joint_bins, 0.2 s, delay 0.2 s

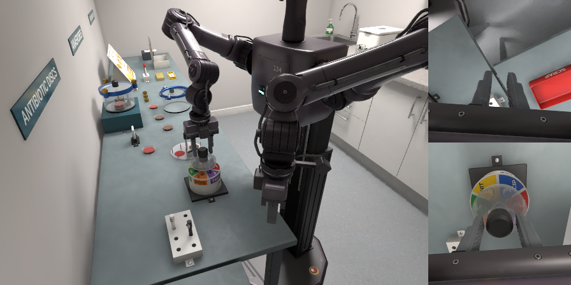R joints 120 19 -114 116 -66 19 107, 391 -39 163, 0 0 -100, -98 21 0, 46. L joints -16 129 14 117 -66 29 89, 414 360 223, 0 0 -100, 70 71 0, 21. Torso joints 789. Base. Camera 732 690 695, -40 -75 -53, -87 49 -4

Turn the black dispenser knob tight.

136 124 120 129 138 132 47 107 128 128 128 128 128 128 128 49 128 128 128 128
